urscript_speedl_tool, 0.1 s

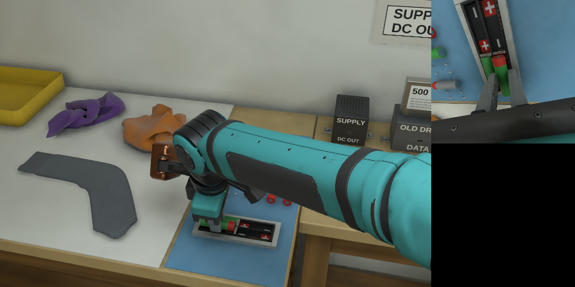R -10 652 714, 7 97 25, -25 26 -94, 17. Camera 684, -1 55 83, 100 2 0

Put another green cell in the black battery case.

speedl(in_tool([0.004, 0.003, 0.013, 0.00, 0.00, 0.00]), a=5)
rq_move(255)
